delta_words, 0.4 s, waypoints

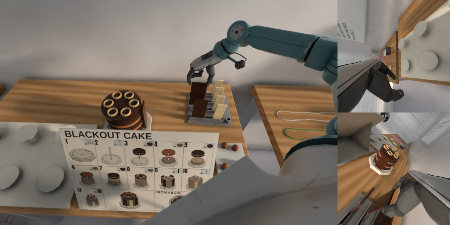R 119 452 503, 0 100 0, -99 0 11, 33, tips 15 13 124, 15 78 125, 6 43 66. L -577 433 96, -34 87 -36, 72 -1 -70, 21, tips 15 -22 124, 16 -72 126, 6 -43 74. Base. Head -31 52. Camera 1485, 0 79 61, 100 0 0

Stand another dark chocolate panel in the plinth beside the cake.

R left 88 up 13 away 6 ccw 2 close 15t501517498i502484497m500500497 L right 0 open 1t500500500i500500500m500499500 B500500500
